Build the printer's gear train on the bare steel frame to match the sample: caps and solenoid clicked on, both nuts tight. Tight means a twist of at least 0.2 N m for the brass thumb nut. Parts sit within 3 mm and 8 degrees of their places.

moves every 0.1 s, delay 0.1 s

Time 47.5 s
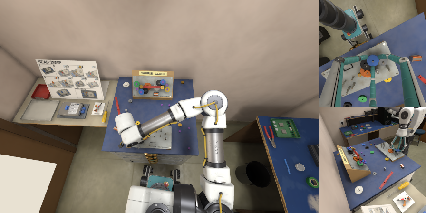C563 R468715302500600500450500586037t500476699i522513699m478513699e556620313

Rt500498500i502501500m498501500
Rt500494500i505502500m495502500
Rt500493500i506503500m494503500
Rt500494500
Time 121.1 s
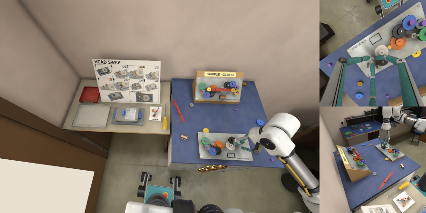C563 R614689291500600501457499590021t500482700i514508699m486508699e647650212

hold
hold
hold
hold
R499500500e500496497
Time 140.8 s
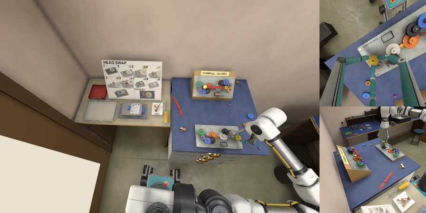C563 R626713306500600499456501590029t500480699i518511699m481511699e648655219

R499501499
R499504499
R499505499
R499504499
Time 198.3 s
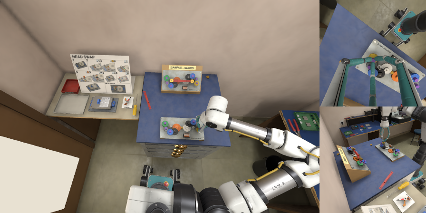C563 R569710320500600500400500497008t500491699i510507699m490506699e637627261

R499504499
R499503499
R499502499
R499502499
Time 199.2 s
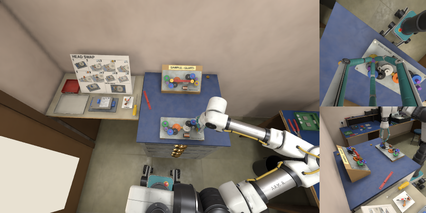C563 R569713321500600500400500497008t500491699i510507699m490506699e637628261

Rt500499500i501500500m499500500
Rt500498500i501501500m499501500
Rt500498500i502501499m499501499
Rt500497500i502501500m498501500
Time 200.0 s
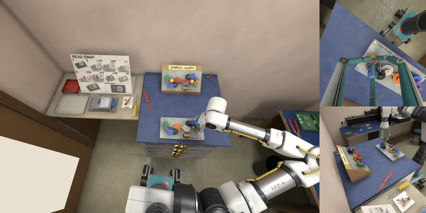C563 R569713320500600499400500497019t500485699i514509699m486508699e637628261

R498495499t500499500
R498487499
R498484499
R499488499
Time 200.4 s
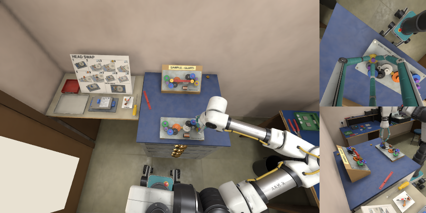C563 R569710320500600500400500497019t500484699i514508699m486508699e637627261

hold
hold
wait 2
R498499500t500504500i497498500m504498500
hold
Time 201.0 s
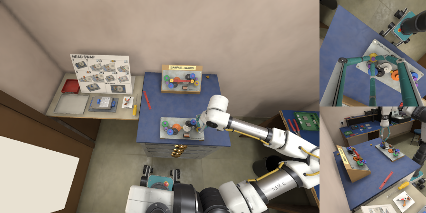C563 R569709320500600500400500497019t500484699i514508699m486508699e637627261

R497499500t500504500m504498500
R497499499t500504500i497498500m504498500
Rt500504500m504498500
R498499499t500504500i497498500m504498500
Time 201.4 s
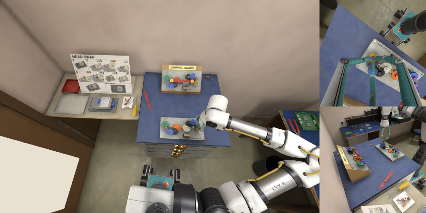C563 R568709321500600499400500497008t500490699i510506699m491505699e637627261

Rt500504500i497498500m504498500
Rt500504500i497498500m504498500
R499500499t500504500i497498500m504498500
R499501499t500504500i496498501
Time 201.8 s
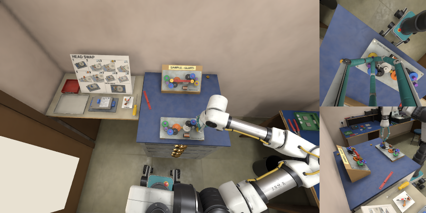C563 R568709321500600499400500497001t500494700i507504699m495504700e637627261

R499504499i496498500
R498506499t500502499i498499499m503497498
R498507499t500506498i493496497m508494497
R499506499
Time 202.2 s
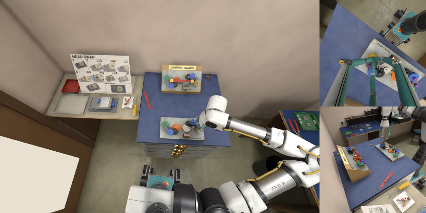C563 R568710321500600500400500497000t500495700i506503700m495503700e637627262

R499506499t500510496i489494495m513492495
R499504499t500513495i485492493m517490493
R499495504500500500500e499496499
R498487509m516490493
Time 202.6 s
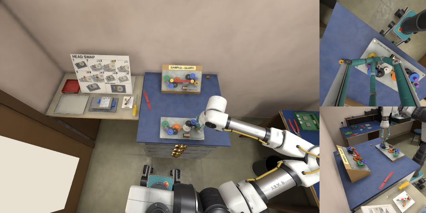C563 R568711321500600500400500497000t500496699i505503699m496503699e637627262

R497489518
R495498522
R496507517
R498509509
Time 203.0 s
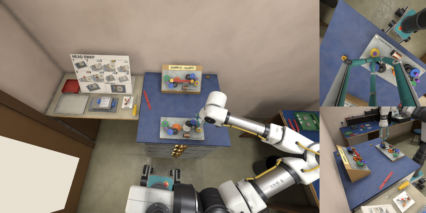C563 R567709327500600500400500497000t500496699i505503699m496503700e634625267

R499507501
R499506498
hold
R499504499
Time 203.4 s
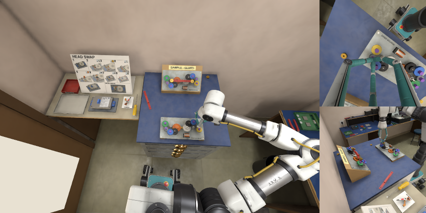C563 R567711329500600500400500497000t500496699i505503699m497503699e634626267

R499497499
R497491501
R489487507
R481487512e487489515
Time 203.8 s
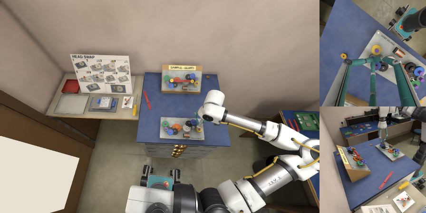C563 R567709329500600500400500497000t500496699i505503699m497503700e633625268

R479496513e486491518
R483504510
R491509505
R496510501
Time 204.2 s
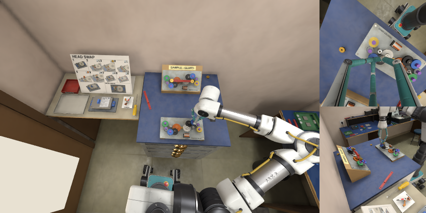C563 R561709333500600500400500497000t500496699i505503699m497503700e629623274

R499508500t500509497i490494496m511492495
R499506499t500505498i495497498m506495497
R499506499t500509497i490494496m511492495
R499504499t500513495i485492494m515490493
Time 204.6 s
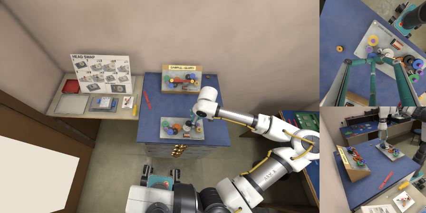C563 R561711334500600500400500497000t500495699i506503699m497503699e629624275

R498496497
R495488492
R486487477
R477490463e501490491
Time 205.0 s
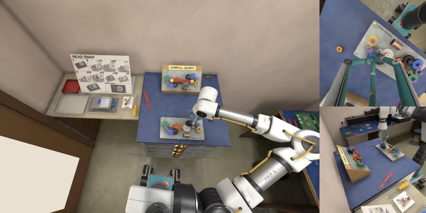C563 R559709332500600500400500497000t500496699i505503699m496503700e629623273

R472501453
R471508453
R476514462
R483516473
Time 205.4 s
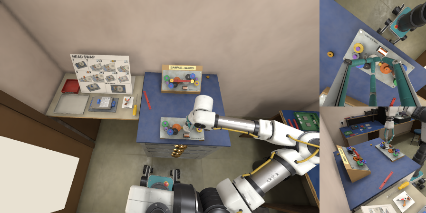C563 R551710317500600501400500497000t500496699i505503699m496503700e628620273

R490516485t500509497i490494496m511492495
R495514493t500505499i495497498m506495498e501503501
R497511497499499500500e495485498
R499508499500499500500t500505498m506496498e486469495
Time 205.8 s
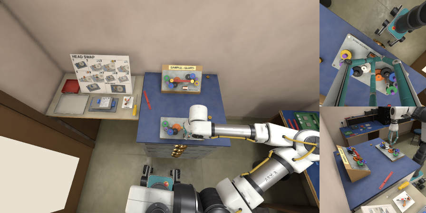C563 R547715312500600500400500497000t500495700i506503699m496503700e627619274

Rt500509497i490495496m511493496e489473494
Rt500512495i485492493m515491493
R500501499
R500496499t500513495i485492494m516490493
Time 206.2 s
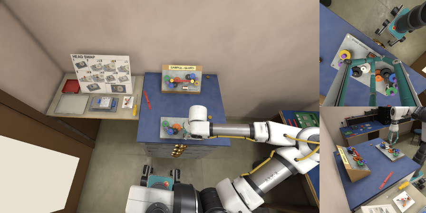C563 R548715313500600501400500496000t500495699i505502699m496503699e624611273

R500491499
R499488499
R498490499
hold
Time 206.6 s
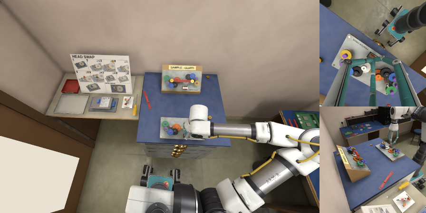C563 R548713312500600500400500496000t500496699i505503699m497503699e624610271

hold
hold
R497489500
R491481501t500505499i494497498m507495498
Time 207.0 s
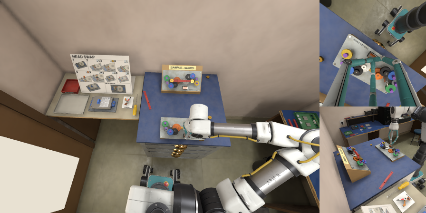C563 R547711312500600500400500496000t500496699i505503699m497503699e624610271

R475479503i495498498m506495498e482483509
R457486505e467480524
R444494508t500505498m507496497e456481535
R441500509e454487537
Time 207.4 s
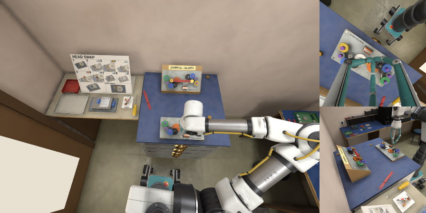C563 R535706314501600500400501496000t500495700i506503700m496504700e613603278

R451506508e461494531
R464510505
R480512502
R492510501
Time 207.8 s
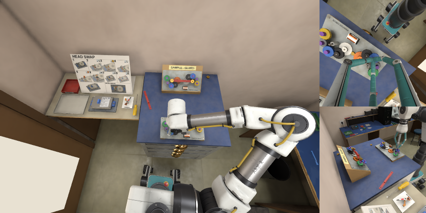C563 R522709316501600500400501496000t500495700i506503700m496504700e601601287

R498508499
R500506499m506496497
R500506499t500508497i489494496m511493495
R500504499t500512495i485492494m515490493
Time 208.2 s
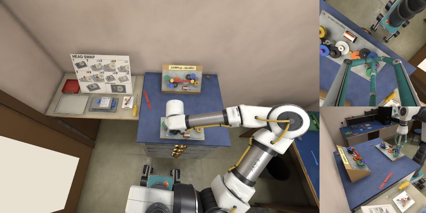C563 R522711317500600500400500496000t500495699i506503699m497504699e601602289

R499497499
R498490500i485492494
R490487506t500512496m515489494
R481487512m515489493e485496507
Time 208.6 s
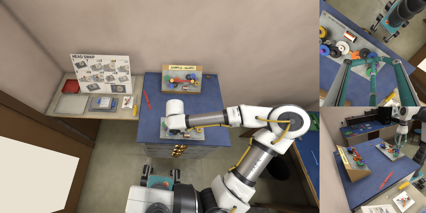C563 R521708317500600500400500496000t500496699i505503699m497504700e600602288

R479497513e482499512
R483505511e485502512
R491510506e493505509
R496510502
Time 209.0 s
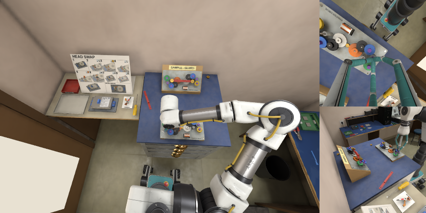C563 R515709322500600500400500496000t500496699i505503699m497504700e594602292

R499508500t500505498i494497498m506494497
R499506499m506495497
Rt500508497i490495496m511492495
Rt500513495i485492493m515489493
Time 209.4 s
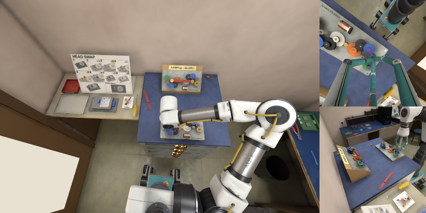C563 R515711322500600500400500496000t500495699i506503699m497504699e594603294

R500497499i485492494
R499490502
R498486512
R496487522
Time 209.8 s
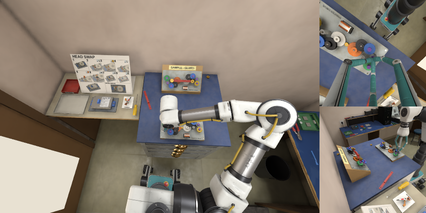C563 R515708323500600500400500496000t500496699i506503699m497504700e594602293

R495497523e494505507
R496506519e493506508
R497510510
R498510503
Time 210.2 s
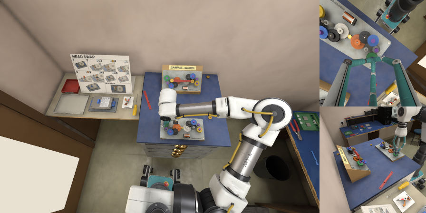C563 R514709330500600500400500496000t500496699i506503699m497504700e592604295

R499508500t500509497i489495496m511492495
R499506499t500505499i494498498m506495498
R500506499t500507498i492496497m508494497
R500505499t500511496i487493494m513491494
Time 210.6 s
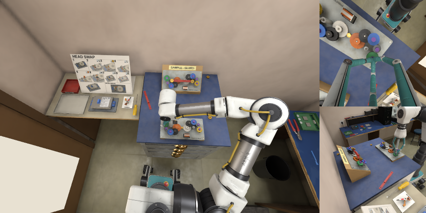C563 R514711331500600500400500496000t500496699i506503699m497503699e592605296

R499500499t500513495i485492493m515490493
R499495499
R499491499i485492494
R499488499
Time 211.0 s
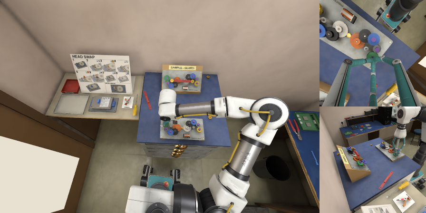C563 R514710330500600500400500496000t500496699i506502699m497504699e592604295

R499491498
R499495499
hold
hold
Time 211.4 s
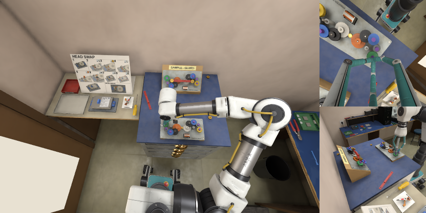C563 R514707330500600500400500496000t500496699i506502699m497504699e592604295

R495493505500499500500t500509496i488494494m512491494
R490489513500498500500t500496499i500501498m499499498
R480492527500496500500t500481500i513509500m484508500e480504513
R472500538500494500500t500477501i518512501m479511501e469511522
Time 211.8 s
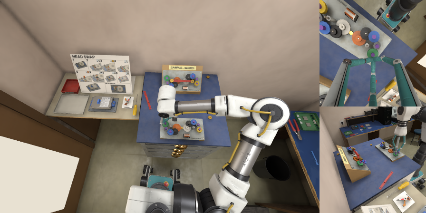C563 R511705335500600500400500494005t500490699i508504698m494504698e589604297

R467507546500493500500i516510501m482510501e463518527
R466511549500493500500t500494500i508504500m492504500e461523528
R466511549501493500500e460525526
R466511548501493500500e459527524
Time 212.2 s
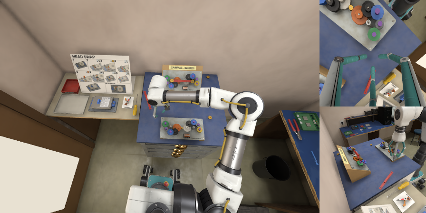C563 R500708352500600499401500485042t500473699i524514699m476514699e575611306

R466511548501493500500e457529522
R467512548501493500500e455531520
R467513549501493500500e451533517
R467515547501493500500e448536514
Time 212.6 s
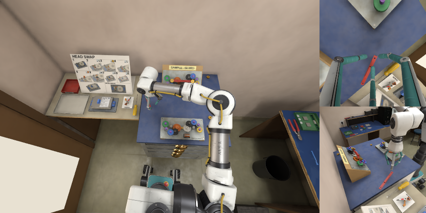C563 R488713369500600499403500477042t500473699i524514699m476514699e559621313

R470519541501493500500
R476523533502493500500
R485525521502495500500
R493523510
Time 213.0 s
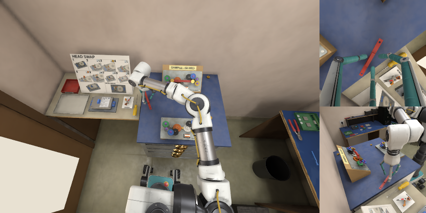C563 R480720381500600499405500469042t500473699i524514699m476514699e544634316

R498514502
R500506499
hold
hold
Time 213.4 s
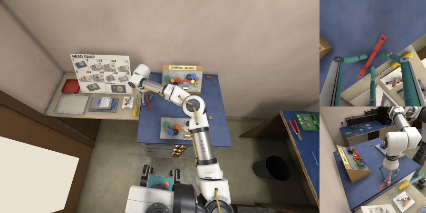C563 R480724383500600500405500468042t500473699i524514699m476514699e543636317

hold
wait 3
R500499498
hold
hold
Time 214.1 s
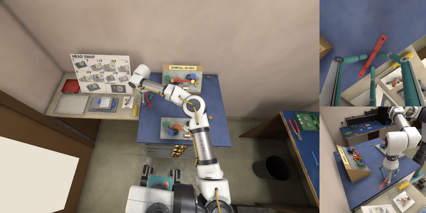C563 R480724382500600500405500468042t500473699i524514699m476514699e544636317

hold
R499499499
Rt500502500i498499500m502498500
R499499500t500505500i496498500m504497500
hold
R499499500t500505500i496498500m504498500
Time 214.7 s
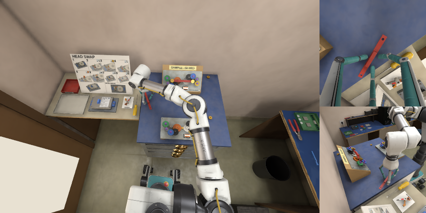C563 R480724383500600500405500468034t500477699i521512699m480511699e543636317

Rt500505500i496498500m504498500
Rt500505500i496498500m504498500
Rt500505500i496498500m504498500
R499499499t500505500i496498500m504498500
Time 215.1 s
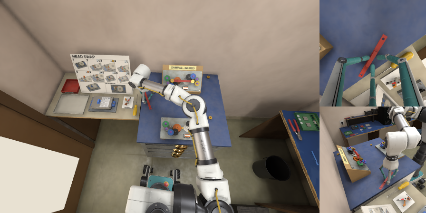C563 R480724383500600500405500468023t500483699i516510699m484509699e543636317

Rt500505500i496498500m504498500
Rt500505500i497498500m504498500
Rt500499500i496497500m500499500
hold
Ri496497500
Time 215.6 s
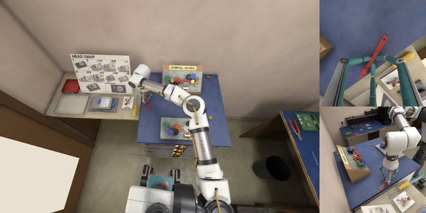C563 R480724383500600500405500468017t500485700i512508700m487508700e543636317

Rt500502499i499499499m502499499
Rt500508497i494496497m508495497
Rt500513496i488492495m514492495
Rt500515495i485489493m516490493
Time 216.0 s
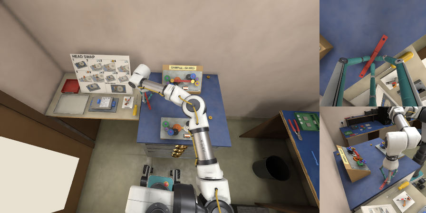C563 R480724383500600500405500468013t500486699i509507699m490507699e543636317

Rt500515495i488489495m511490495
R500497499500501500500t500515495i492489495m507490496
R501489497500504500500t500514496
R503479495500509500500i493488496m506489497e503486497
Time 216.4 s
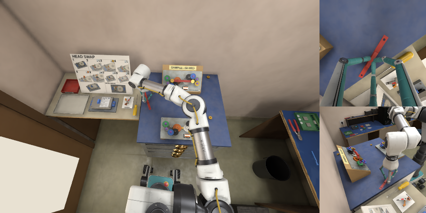C563 R480724383500600500405500469007t500486699i505506697m494506697e544636317

R509474490500514500500e511478495
R515476484500519500500
R521482480500521500500t500515494i494488496m505490496
R524487477500522500500
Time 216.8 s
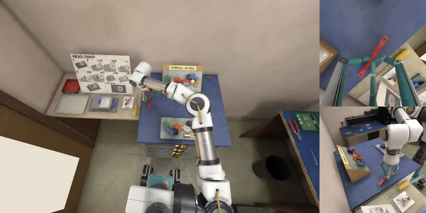C563 R484717380500600500401500486007t500485700i505505698m494505698e551627316

R525490476499522500500
R525491475499522500500i495488496m504489497e530479491
R525493476499522500500e527478489
R524493475500522500500
